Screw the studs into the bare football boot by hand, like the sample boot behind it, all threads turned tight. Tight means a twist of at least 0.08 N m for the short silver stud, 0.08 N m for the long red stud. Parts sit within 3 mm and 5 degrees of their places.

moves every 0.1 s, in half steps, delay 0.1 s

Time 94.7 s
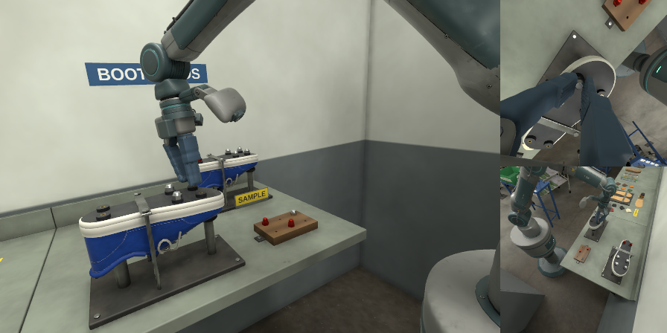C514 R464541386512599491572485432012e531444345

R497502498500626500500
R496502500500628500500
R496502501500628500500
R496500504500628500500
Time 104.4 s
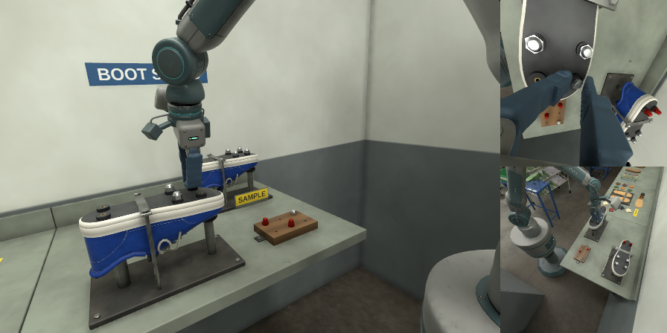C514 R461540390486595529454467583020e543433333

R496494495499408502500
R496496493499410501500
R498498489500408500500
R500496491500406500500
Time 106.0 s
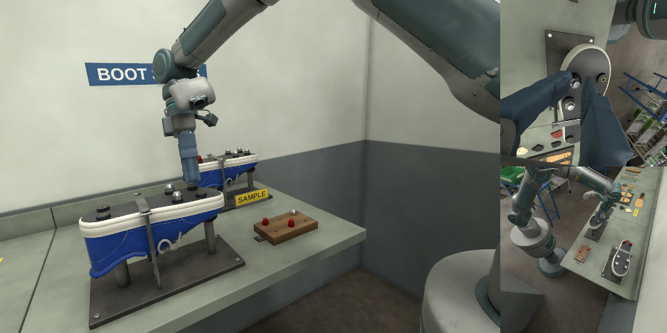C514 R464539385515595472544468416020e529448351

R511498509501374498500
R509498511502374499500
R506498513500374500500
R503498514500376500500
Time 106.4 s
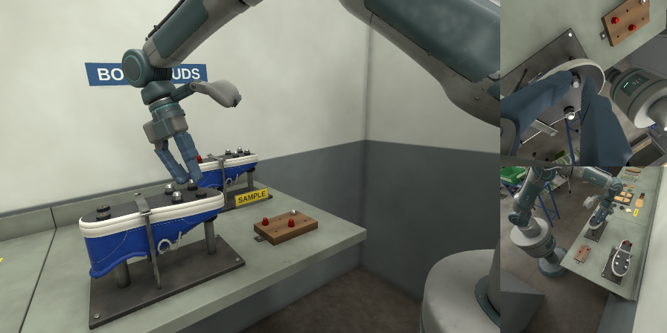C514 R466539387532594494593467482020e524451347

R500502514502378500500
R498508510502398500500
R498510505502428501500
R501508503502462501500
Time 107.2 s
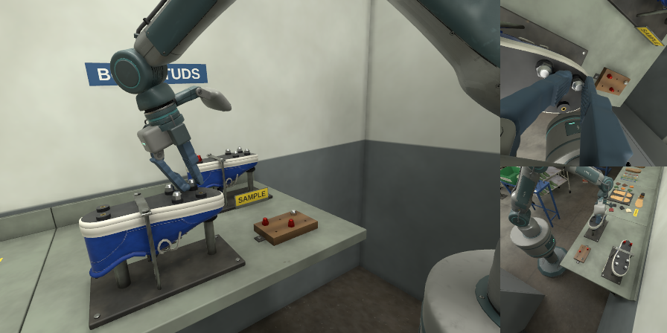C514 R465542390525594521572467560020e527444338

hold
hold
hold
hold
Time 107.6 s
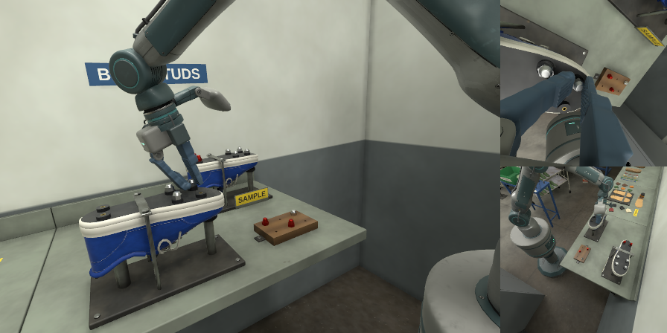C514 R465542390526594521572467561015e527444338

hold
R504496501500504500500
R506496497500540500504
R507496493501588501500
R506496489500620500500
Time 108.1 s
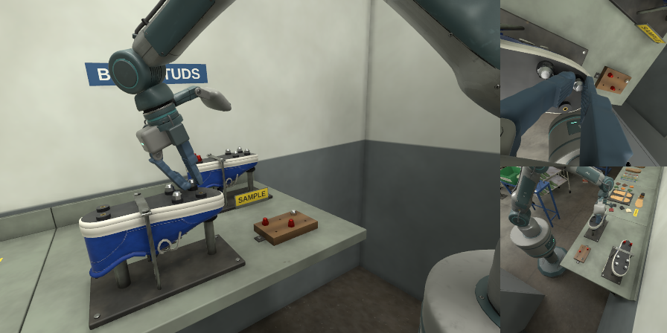C514 R465542389527594519578467554015e526445339

R504498488500628500500
R503498490500628500500
R500498490502626500500
R499498492502626500500
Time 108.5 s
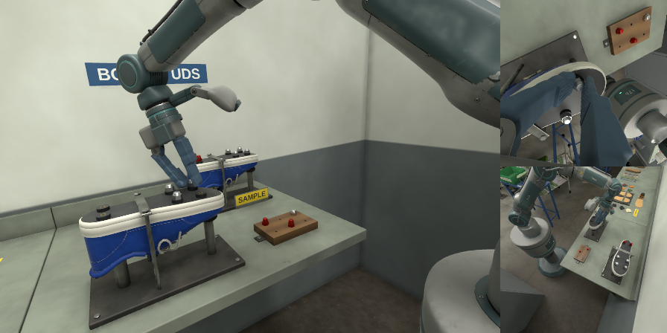C514 R465542387532594492591467476015e523452347

R497498493501628502500
R495498494501628502500
R493498496500628500500
R494498499498628499500
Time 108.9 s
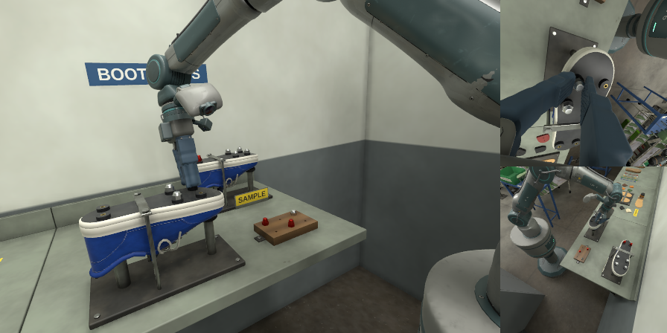C514 R463542385513595471539468414015e528450352

R494498500500628500500
R494498504500626500500
R495498505500626500500
R497498508499628498500
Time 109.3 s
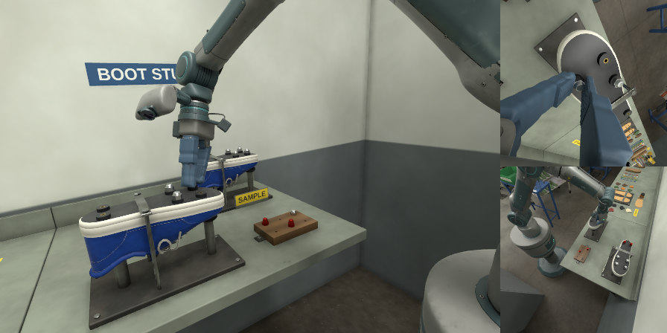C514 R461542385485595472458468415015e538441349

R499498508499628498500
R501498508500620500500
R502498508500610500500
R504498507500602500500
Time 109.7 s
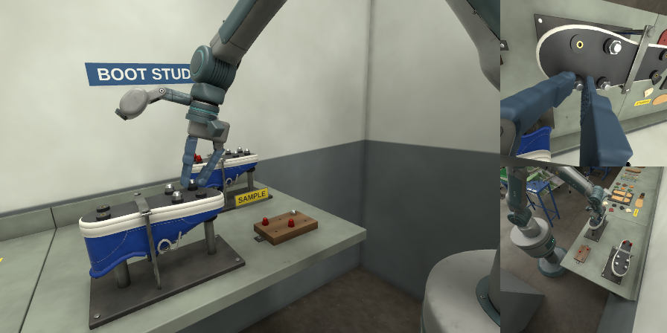C514 R460542387469595494408468478015e545434341

R505498507500594502500
R506498506500590502500
R507498504498588500500
R509498505498590501500
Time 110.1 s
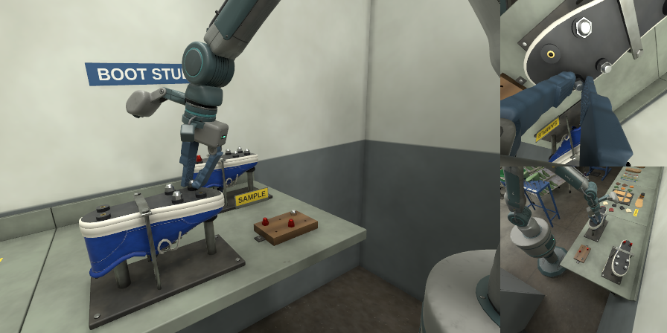C514 R460542389471595515415468541014e547432335

R509498504498590501500
R510498502500596500500
R511498502500602500500
R511498502502592501510
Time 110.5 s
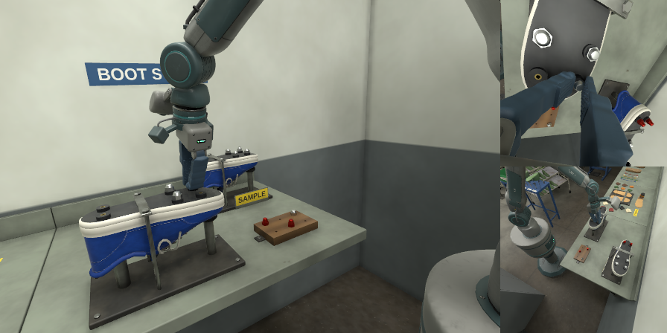C514 R461542390486595529456468584015e543433333

R506498500501554503506
R504498501500520502500
hold
R502498498
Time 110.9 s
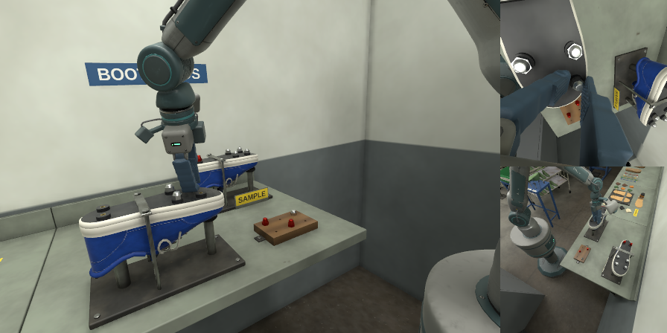C514 R462542391499594533495467594021e538435333

hold
hold
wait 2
R500490500500480500500
R498484502500458500500
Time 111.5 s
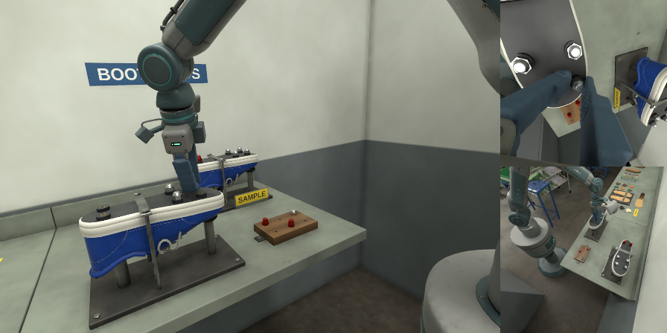C514 R462542391499594533495467594021e538435333

R496484501500432500500
R494488498500412500500
R495492496499404502500
R495494492499408502500
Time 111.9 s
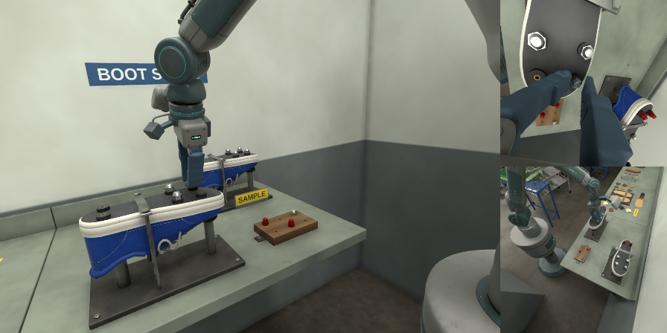C514 R461540390484595528448467579021e543433333

R497496495499410501500
R496496493500410500500
R499498491500410500500
R500498489498408501500
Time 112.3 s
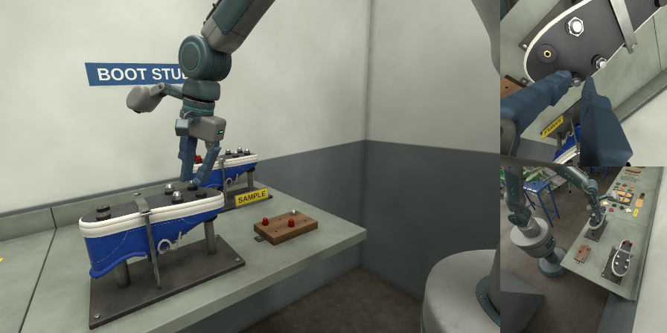C514 R460539389471595513411468533021e547431335

R502498489498402500500
R503498488498394500500
R506498487498388500500
R508498488497386501500
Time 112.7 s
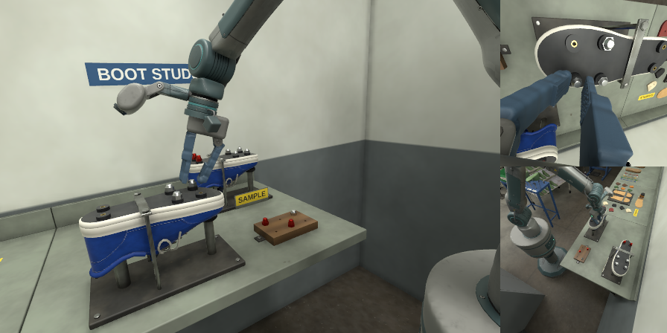C514 R460539387470595490411469467021e546434341

R509498489499384502500
R511498491500384500500
R512498493499384498500
R515498495499384498500
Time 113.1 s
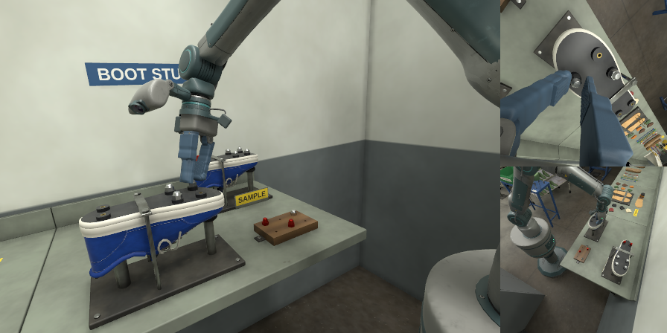C514 R461539385487595471463468413021e539440348

R516498498500384498500
R516498500500386500500
R514498502500386500500
R513498505501386498500
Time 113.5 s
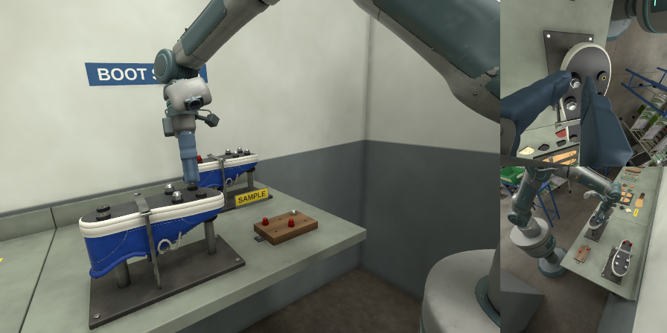C514 R464539385513595471538468413021e530448351

R512498508501384498500
R510498510501384499500
R508498512500384500500
R504498511500386500500
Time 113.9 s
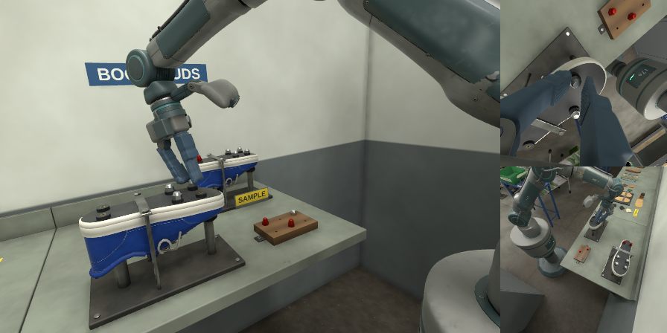C514 R466539387531595490589468469021e524451348

R502500512502386500500
R502504510502394500500
R501510506502418500500
R498510505502448501500
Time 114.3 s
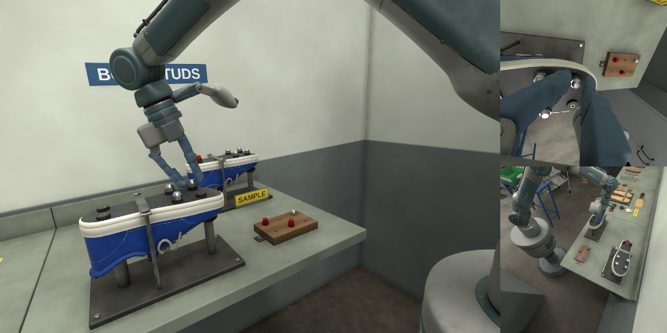C514 R465540389530594514586467540021e525447341

R501504503500476500500
R502500501
hold
hold
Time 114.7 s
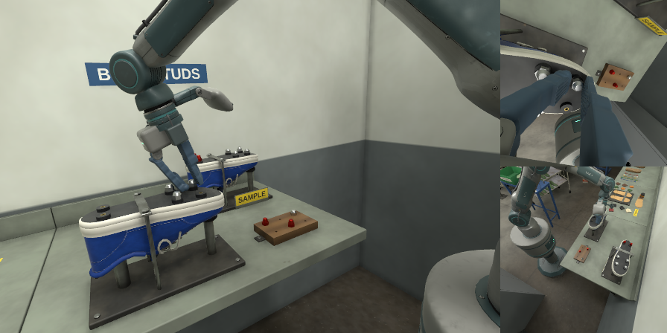C514 R465542390528594518578467553021e526445339

R503496500502500501489
hold
hold
hold
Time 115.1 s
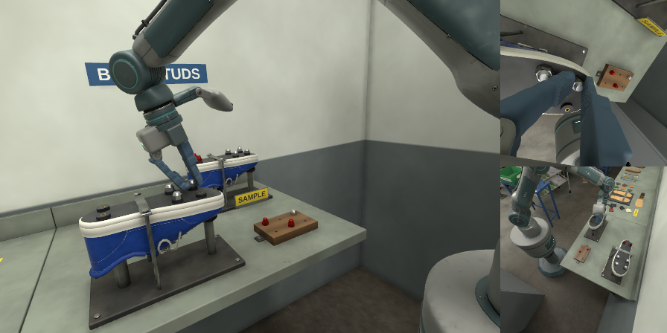C514 R465542390527594519578467553015e526445339

R506496499500520500500
R507496495500566500494
R505496489500606500500
R504496488500624500500
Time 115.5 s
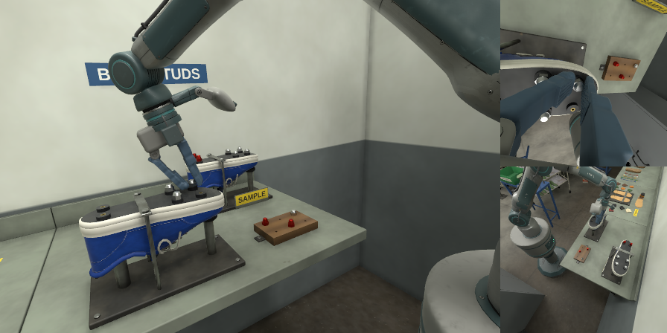C514 R465542389531594511590467529015e525447341

R503498488500626500500
R501498488500626500500
R498498490500626500500
R496498491500626500500
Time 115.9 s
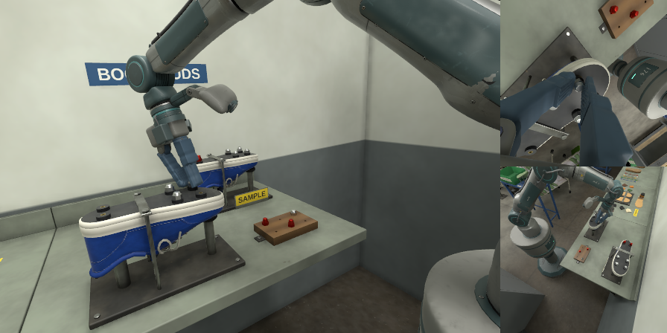C514 R465542387528594483579467449015e523452349

R493498493501626502500
R493498496501628501500
R492498498500628500500
R491498502500626500500
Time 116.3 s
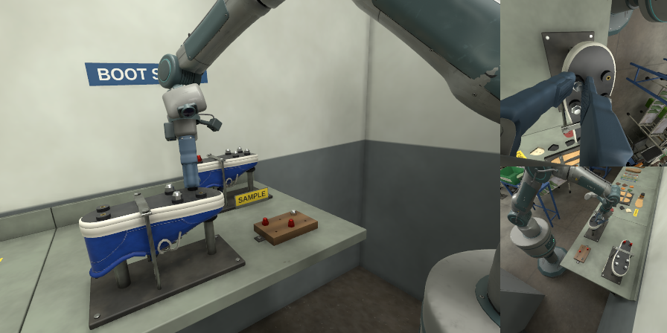C514 R463542385503595468510468406015e530448352

R492498504500626500500
R493498505500626500500
R495498509500626500500
R497498509500626500500
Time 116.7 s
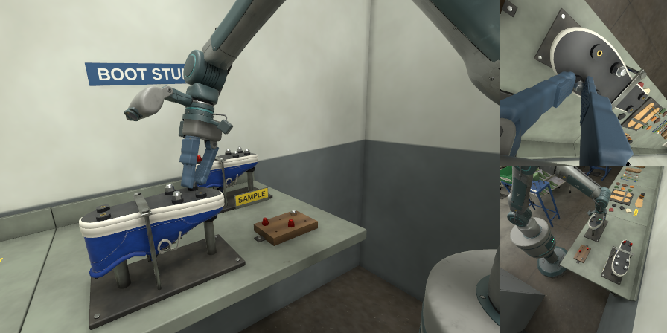C514 R461542386477595477433468433015e540440348

R499498510500622500500
R501498510500610500500
R503498509500600500500
R505498509500594500500
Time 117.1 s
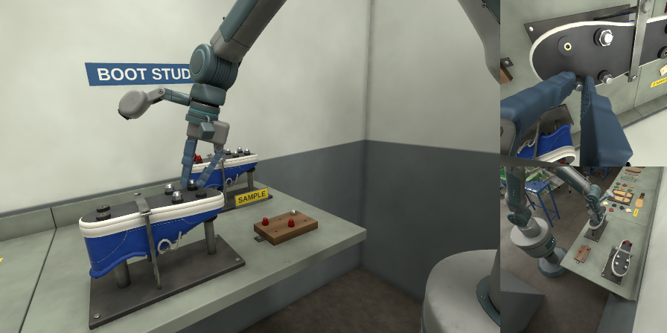C514 R460542388468595502405468503015e546433340

R506496508500590500500
R508496506500588500500
R509496505498588501500
R509496507498588501500
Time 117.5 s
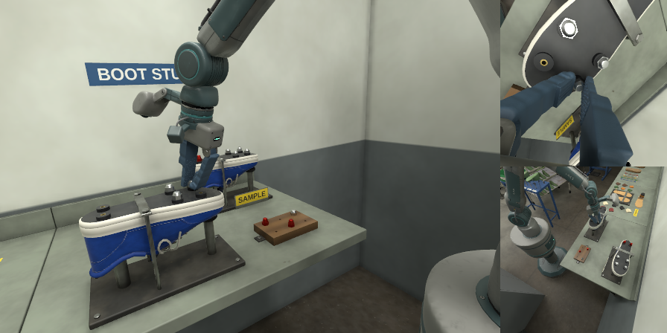C514 R460542389476595521426468559015e546432335

R509498505498590501500
R510498504502600501500
R512498503502606501510
R510498502500578500506
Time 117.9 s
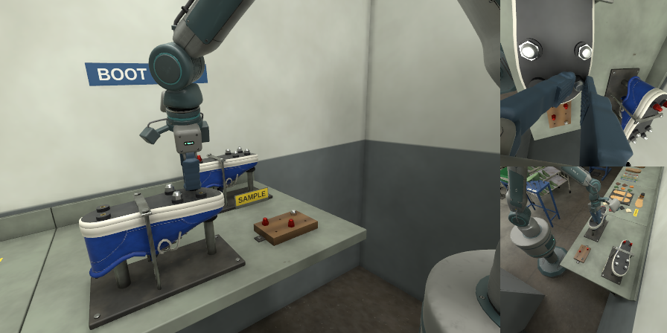C514 R462542391494594533479467592015e541434333

R506498499500536502500
hold
hold
hold
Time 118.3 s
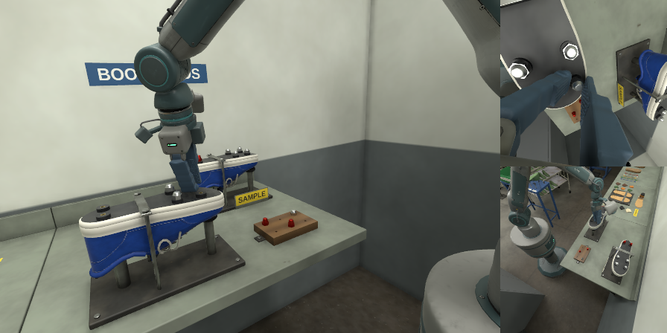C514 R463542391501594533504467594021e537436333

R500492500500480500500
R496486502500456500500
R494482500498428500500
R494486499498408500500
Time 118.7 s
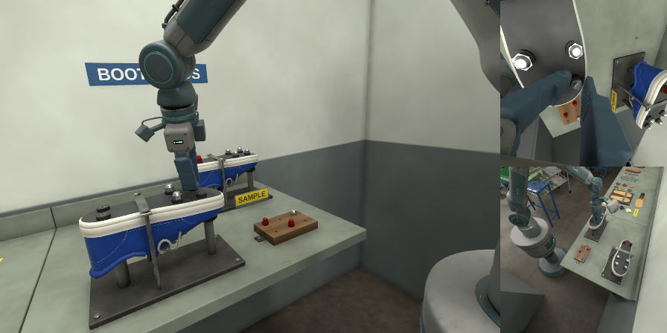C514 R462540391495594533484467593021e539435333

R494492498499402502500
R494496495499404502500
R495496494499408502500
R496496493500408500500
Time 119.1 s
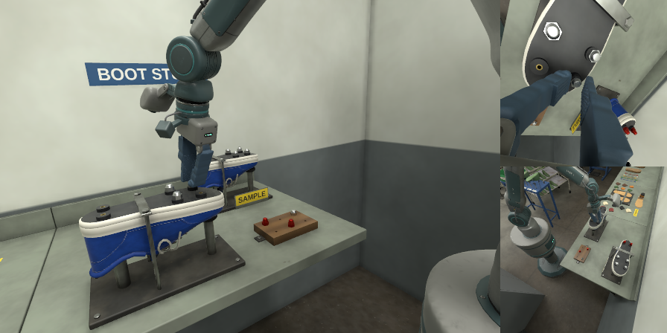C514 R460540390477595522429468563021e546432333

R499498491501408502500
R500498489498406501500
R501498489498404501500
R501498488498398500500
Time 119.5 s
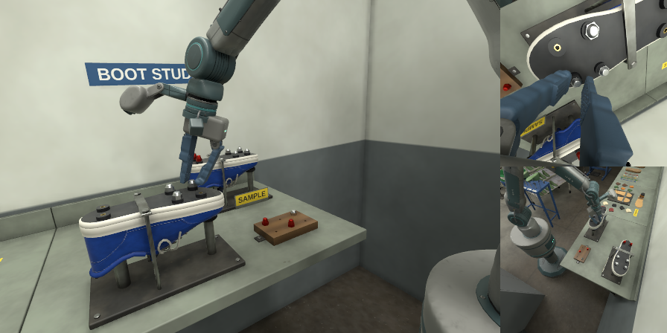C514 R459539388468595503405468507021e547432337

R505498486500390500500
R507498487500386500500
R510498489497386501500
R512498491497386500500
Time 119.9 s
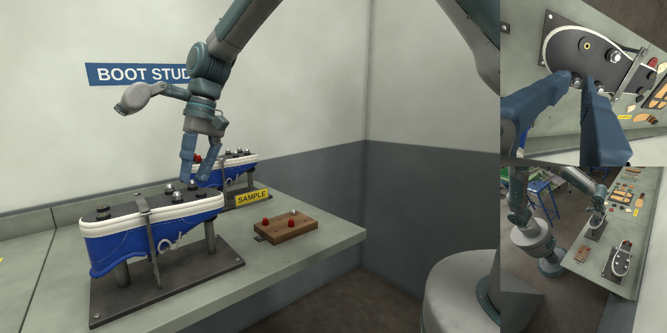C514 R460540386476595481427469439021e543436344

R513498494499386498500
R515498494499388498500
R515498495499388498500
R514498498500388500500
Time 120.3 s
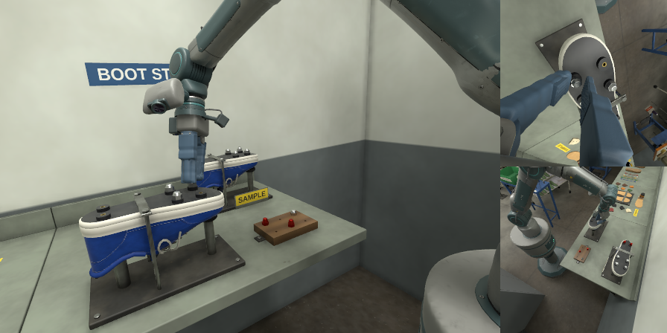C514 R462539385498595468493468405021e535444350

R514498501500386500500
R513502504501388498500
R512504507501388498500
R509508508498404499500
